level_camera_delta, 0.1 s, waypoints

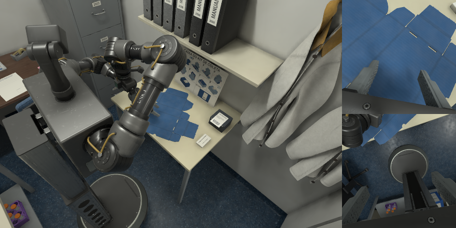R -183 722 709, 0 100 0, 66 0 -76, 110. L -36 1054 895, 66 75 4, 11 -4 -99, 70. Base. Camera 1138, 4 77 64, 100 -5 0

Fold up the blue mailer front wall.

R499501500 L510497490503504499500 B500500501
